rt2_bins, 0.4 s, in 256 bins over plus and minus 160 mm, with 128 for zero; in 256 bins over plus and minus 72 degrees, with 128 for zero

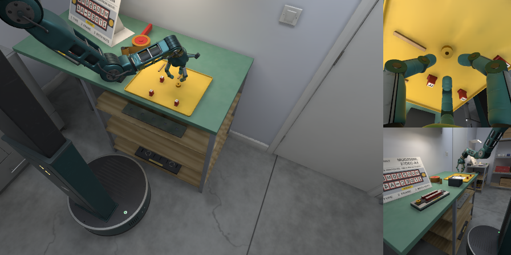R 498 -267 976, 0 0 -100, -100 -7 0, 41, tips 0 -29 152, 25 14 152, -25 14 152. Base. Camera -304 -685 1836, 53 21 -82, 43 -90 5

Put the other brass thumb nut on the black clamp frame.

0 128 126 122 128 127 125 185 128 128 128 128 128 128 128 128 128 128 128 128
